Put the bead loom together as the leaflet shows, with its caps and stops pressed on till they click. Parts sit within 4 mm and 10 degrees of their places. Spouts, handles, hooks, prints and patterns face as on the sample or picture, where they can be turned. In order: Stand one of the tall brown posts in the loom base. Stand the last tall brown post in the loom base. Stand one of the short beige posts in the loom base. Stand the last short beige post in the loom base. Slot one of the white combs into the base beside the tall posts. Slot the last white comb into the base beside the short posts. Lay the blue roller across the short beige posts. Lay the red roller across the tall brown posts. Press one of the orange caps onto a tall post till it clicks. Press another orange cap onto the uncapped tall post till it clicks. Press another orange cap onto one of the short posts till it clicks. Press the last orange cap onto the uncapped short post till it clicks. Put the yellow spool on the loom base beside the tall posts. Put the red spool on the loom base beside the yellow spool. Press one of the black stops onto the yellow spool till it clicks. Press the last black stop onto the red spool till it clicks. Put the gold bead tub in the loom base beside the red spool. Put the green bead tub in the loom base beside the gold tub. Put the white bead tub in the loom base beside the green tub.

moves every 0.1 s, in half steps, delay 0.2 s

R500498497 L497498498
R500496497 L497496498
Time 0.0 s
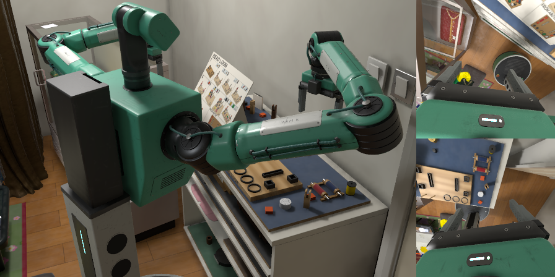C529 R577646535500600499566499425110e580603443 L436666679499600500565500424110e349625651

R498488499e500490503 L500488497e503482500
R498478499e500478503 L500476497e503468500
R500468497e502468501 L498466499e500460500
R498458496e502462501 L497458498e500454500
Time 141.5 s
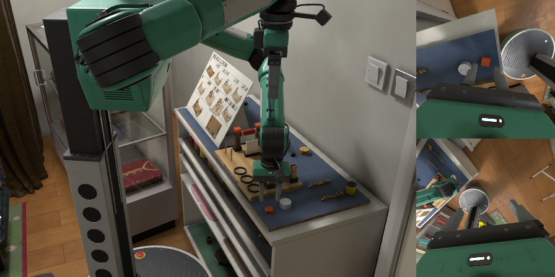C529 R532592467499600499486499401110e464550405 L542713526500600499400500507040e546623613

hold
hold
hold
hold
hold
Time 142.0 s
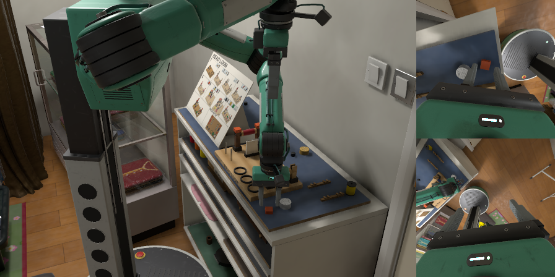C529 R532592467499600499486499401110e464550405 L542717525500600499400500507040e545625612

hold
L498514504502502500500
L500530504
L500534502
L498528502
L496516502
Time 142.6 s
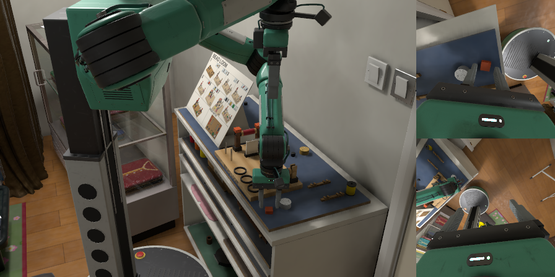C529 R532592467499600499486499401110e464550405 L542721526500600500400500507040e544627611

hold
hold
L500498502500500498474
hold
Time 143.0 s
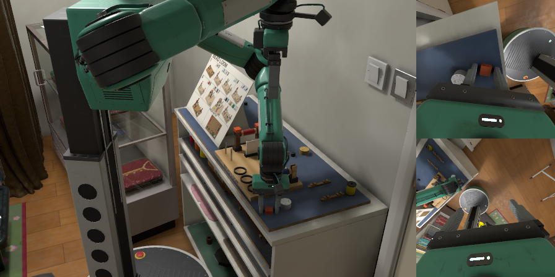C529 R532592467499600499486499401110e464550405 L542725526500600500400500508040e542630610

L498498502500500500500
hold
hold
hold
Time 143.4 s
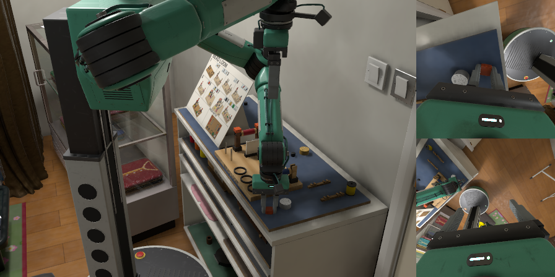C529 R532592467499600499486499401110e464550405 L542725526500600500400500508024e542629610

L499478506e508484503
L503454510500496500500e515470512
L518434524500490500500
L530424541500486500500
L541422556500482500500
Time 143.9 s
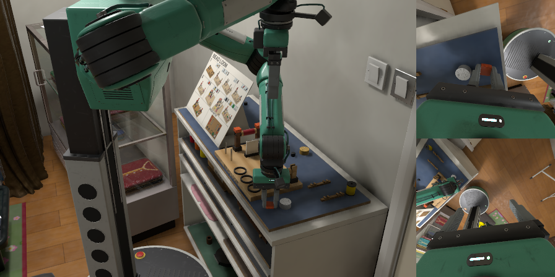C529 R532592467499600499486499401110e464549405 L543719527500600500400500505024e544626612

L546428565500478502500
L549438573500470502500e509458571
L552450580500466500500e503464573
L552460582500470500500e497470574
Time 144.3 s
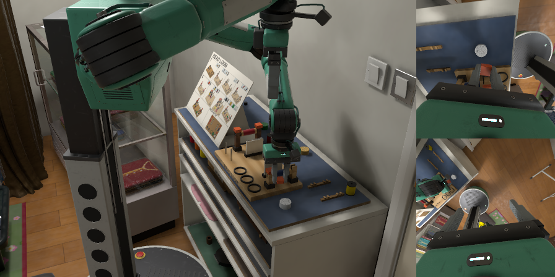C529 R532592467499600499486499401110e464549405 L553702540500600500401500490024e548617626

L546470581500476500500
L537484568500484500500
L525498549500490500500
L514512525
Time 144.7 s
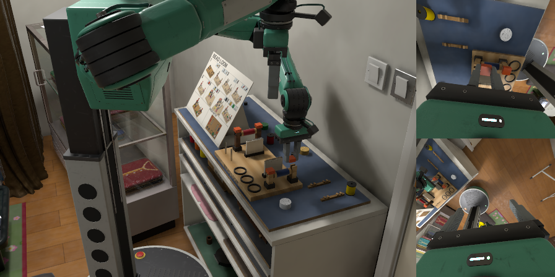C529 R532592467499600500486499401110e464550405 L564695557500600500405500469024e548609642

L505522511
L498526502
L498524500
L498514502
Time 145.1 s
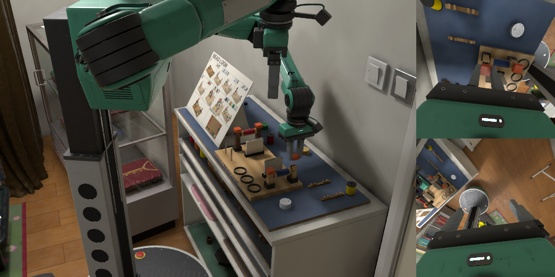C529 R532592467499600499486499401110e464550405 L567697562500600500406500466024e546610647

hold
hold
hold
hold
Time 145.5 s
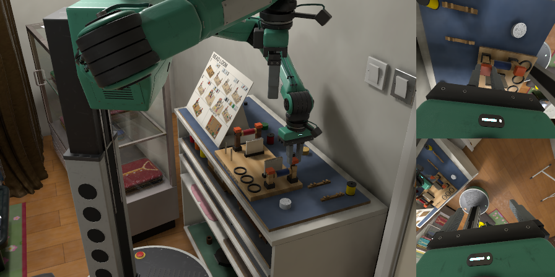C529 R532592467499600499486499401110e464550405 L567701562500600500406500466024e546612647

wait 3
L500500500
L500504500502500500500
L498508500
L498510502
L498510502
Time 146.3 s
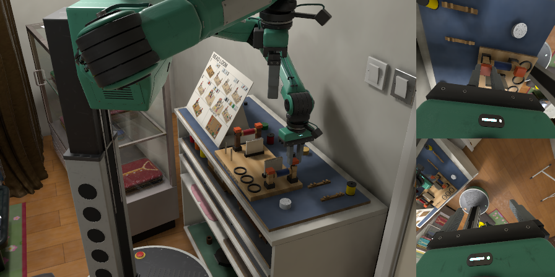C529 R532592467499600499486499401110e464550405 L567702561500600501406500466024e546612646

L498508502
L498508502
L500508502
L498510502e503498492
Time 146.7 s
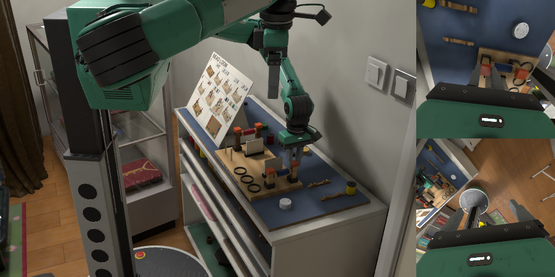C529 R532592467499600499486499401110e464550405 L567704561500600501406500466024e545614645

L498508502e503498494
L498512502
L498516502
L498520504
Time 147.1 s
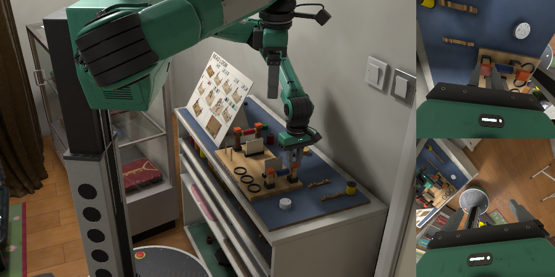C529 R532592467499600499486499401110e464550405 L567705561500600500406500466024e546613645

L498524504
L498526504
L500500502
hold
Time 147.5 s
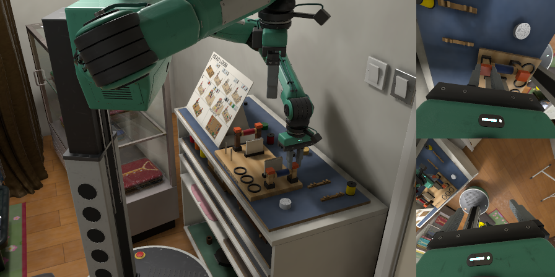C529 R532592467499600499486499401110e464550405 L567706561500600501406500466024e546614644

hold
hold
hold
hold
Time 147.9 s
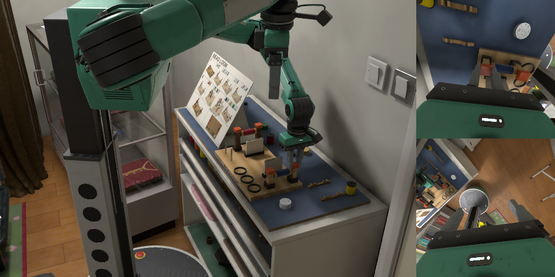C529 R532593467499600499486499401110e464550405 L567705561499600501406500466024e546614644

L498500502498500498510
L496500502
hold
L498500502500500500500
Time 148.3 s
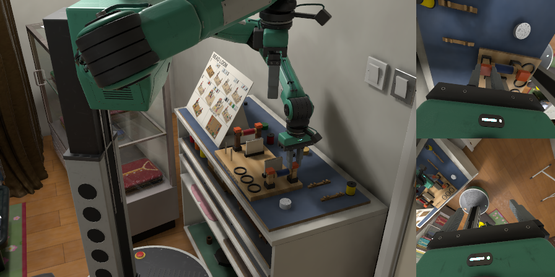C529 R532592467499600499486499401110e464550405 L567705561500600500406500466024e546614645

hold
hold
L498494502
L498480502
L500466502500498500512
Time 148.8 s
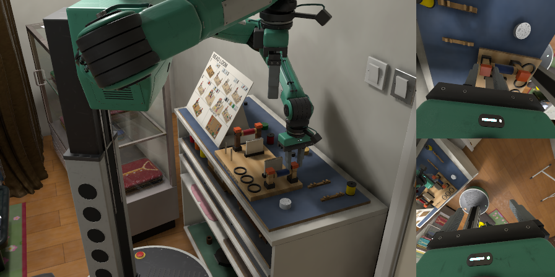C529 R532592467499600499486499401110e464550405 L567706561500600500406500466034e546614645

L508462501500494498500
L516464498498488498500
L531472493496480498500
L545480490494472495500
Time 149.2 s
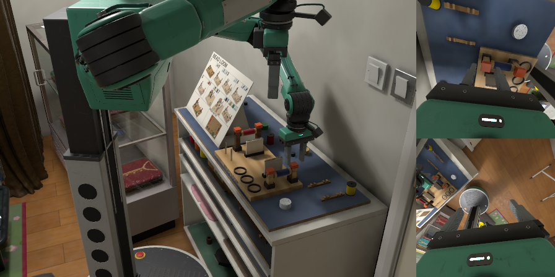C529 R532592467499600499486499401110e464550405 L568700561501600501407501464046e546611646

L558490488495470491500e506498480
L570496483495470491500e507500471
L580502480493470491500e506508464
L587508478491468489500e506512456
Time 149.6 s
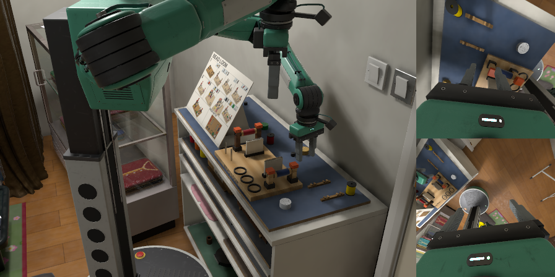C529 R532592467499600499486499401110e464550405 L576696559504600498414502449046e547610644

L587510474491468489500
L583512474493470491500
L570516479493470493500
L558520484491468493500
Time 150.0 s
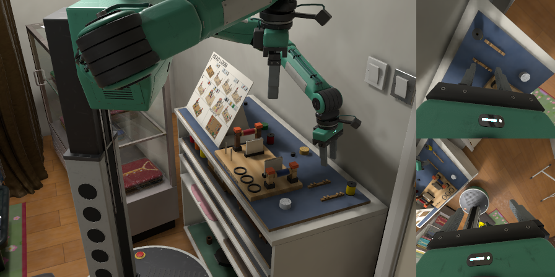C529 R532592467499600499486499401110e464549405 L597697553512599494431504428046e548612635

L547526489493470493500
L537528492494474495500
L522530496494480497500
L512528499496488498500
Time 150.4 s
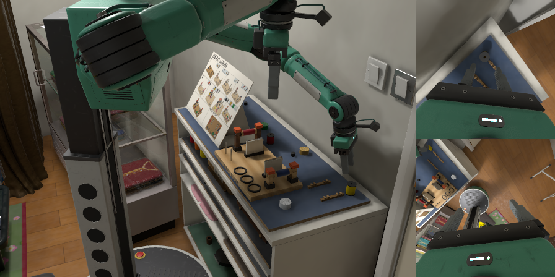C529 R532592467499600499486499401110e464549405 L611702549518598492450502413046e548617624

L504524500
L498520500
L498510502
hold
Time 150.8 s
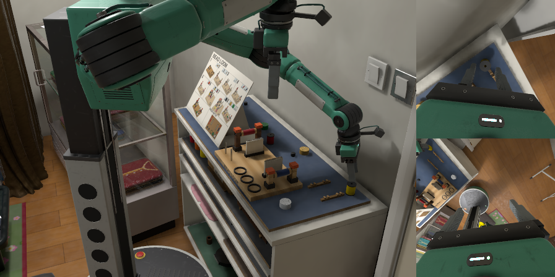C529 R532592467499600499486499401110e464549405 L615709547520598492459501409046e546621619

hold
L498514504
L498530504
L496540502e491520471
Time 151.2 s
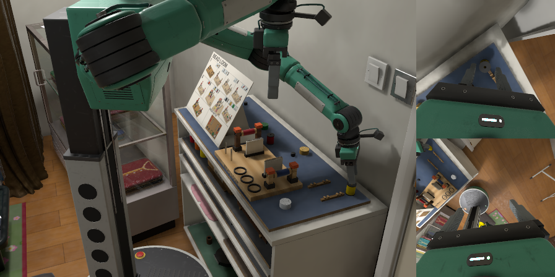C529 R532592467499600499486499401110e464549405 L615710547520598492459501409046e546622618

L498544500498498500500e489520465
L498540502
L496530504500500500500
L498512504
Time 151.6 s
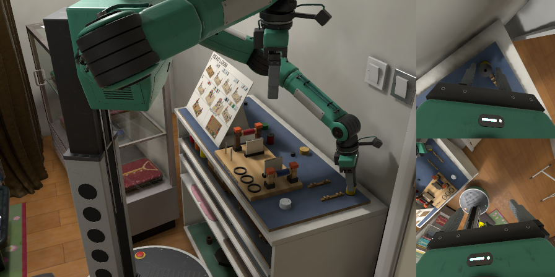C529 R532592467499600499486499401110e464550405 L615719547520598491460500409046e544626614

L498502502
hold
L496498502500500500474
hold
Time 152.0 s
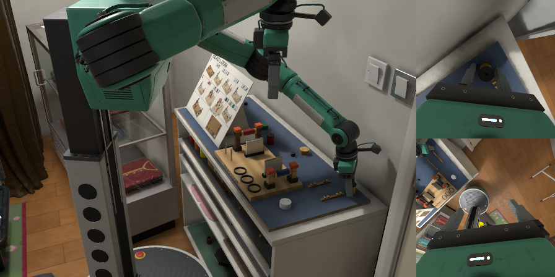C529 R532592467499600499486499401110e464549405 L615723547520598491460500409046e543629611

hold
hold
hold
hold
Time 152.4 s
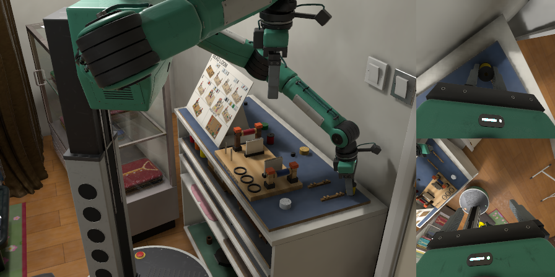C529 R532592467499600499486499401110e464549405 L615723547520598491460500409030e543629611

L496482504
L489466505500498500500
L476450516500492502500
L457440526500484502500
L438436536500478504500
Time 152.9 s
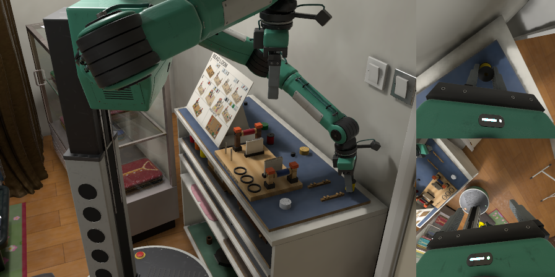C529 R532593467499600500486499401110e464549405 L613719548520598492461500408030e544627614

L426436541500476504500e508462583
L419440544500474504500
L417446546502472504500
L415452546502472504500
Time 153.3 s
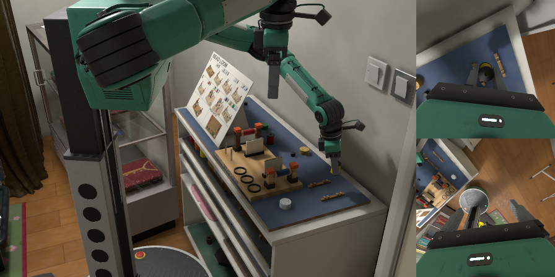C529 R532592467499600499486499401110e464550405 L599705556519598495477500403030e546619633

L413458548502472504500
L409470549502470504500e484488559
L403478549502468504500e480494556
L401486544500468502500e477504550
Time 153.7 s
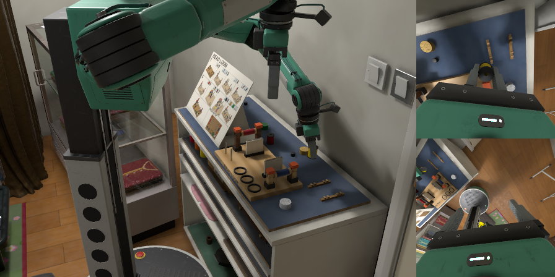C529 R532592467499600500486499401110e464550405 L581695566518598500498500400030e544615650

L397496542500468502500e476510544
L398504538502468502500e474520536
L398510536502466502500e475524532
L398514534500466502500e473526527
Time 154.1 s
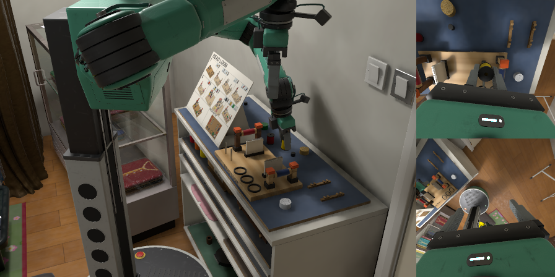C529 R532592467499600499486499401110e464550405 L559693576516599504522500403030e539614662

L398516534500466502500e471528527
L402514540502464500500e469528529
L403512547502464498500e462530534
L410506557502466498500e457520544
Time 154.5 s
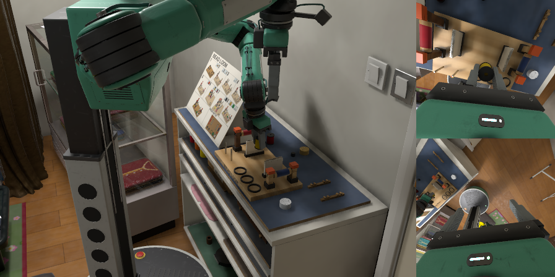C529 R532592467499600499486499401110e464550405 L537696583513599508547501412030e532620669

L419500568502468498500e454506554
L432492578502470496500e449494563
L446488581503474494500e447484565
L463492569502482496500
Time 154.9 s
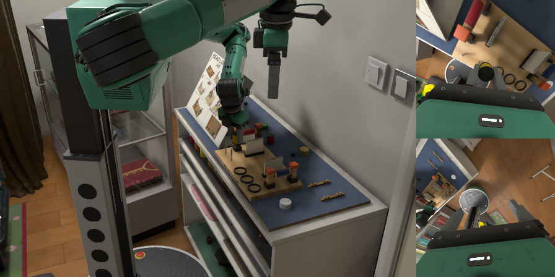C529 R532592467499600499486499401110e464549405 L520697594513598512566501425030e523624679

L477500550502488498500
L487512527502494498500
L495522510
L498524502
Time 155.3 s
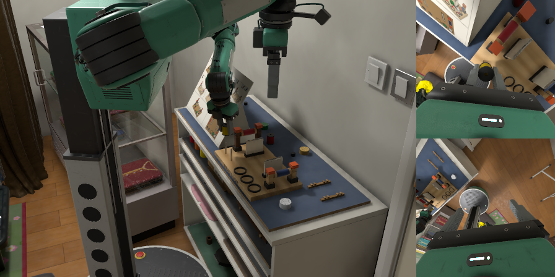C529 R532592467499600499486499401110e464550405 L511696609513598516577500436030e512621691

L500522500
L498514502
L498504502
hold
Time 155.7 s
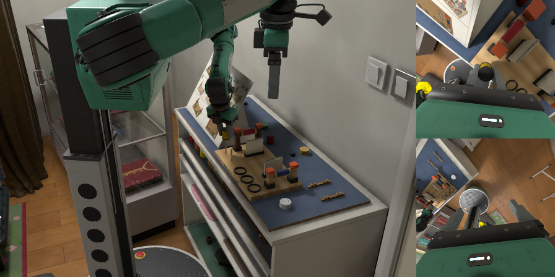C529 R532592467499600499486499401110e464550405 L511701610514598516577500437030e511623691

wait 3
L498500500
L498500498
hold
hold
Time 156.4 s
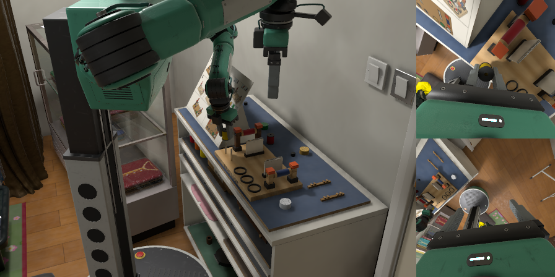C529 R532592467499600499486499401110e464550405 L511702610514598516577500436030e511623691

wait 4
L498500500
L496504500
L496508500
L498510500
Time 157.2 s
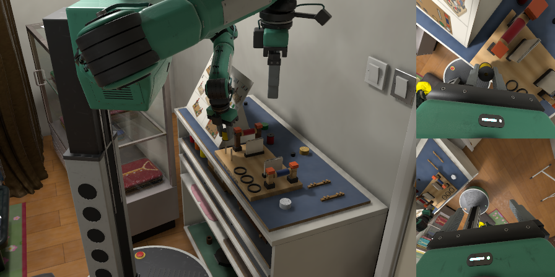C529 R532592467499600499486499401110e464550405 L511702610514598516577500436030e511623691

L498510500
L498510500
L498510500
L498508500e504500496
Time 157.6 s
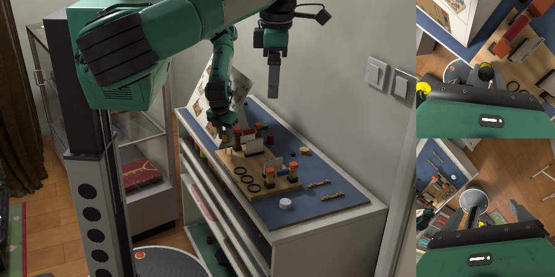C529 R532592467499600499486499401110e464550405 L511704610514598516577500436030e511625690

L498508500e504500496
L498510502e502500498
L498510502
L498510500
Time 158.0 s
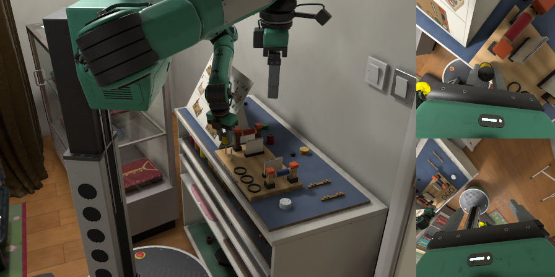C529 R532592467499600499486499401110e464550405 L511707610514598516577500436030e511625689

L498510500
L498510502
L498510502
L498508500
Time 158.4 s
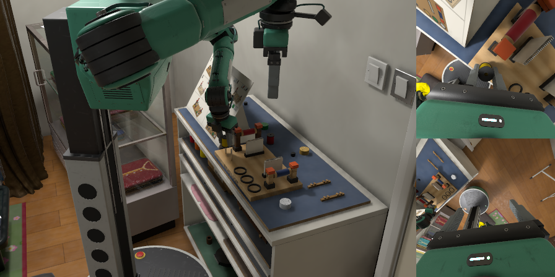C529 R532592467499600499486499401110e464549405 L511709610514598516577500436030e511626689

L498508500
L498510502
L500510502
L498510502
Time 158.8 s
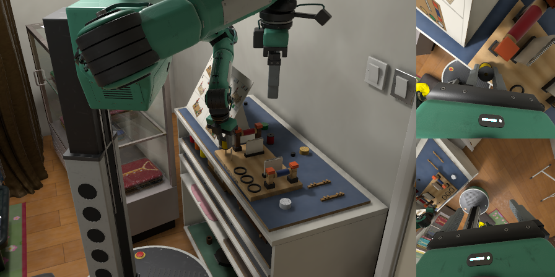C529 R532592467499600499486499401110e464549405 L511712610514598516577500436030e511627689

L498510500
L498510500
L498510500
L498510500
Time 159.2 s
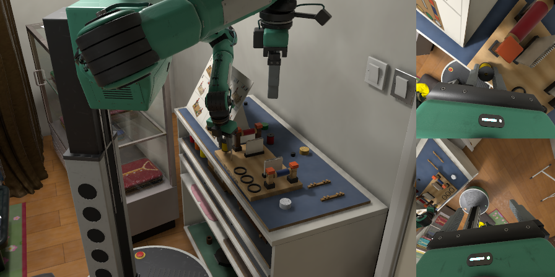C529 R532592467499600499486499401110e464549405 L511714610514598516577500436030e510628688

L498508502
L498508502
L498510502
L498510500
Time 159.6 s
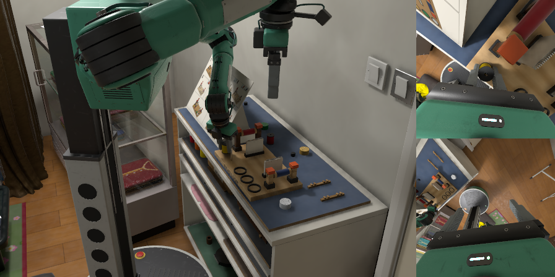C529 R532592467499600499486499401110e464549405 L511716610514598516577500436030e510629688

L498508500
hold
L498498502
hold
hold
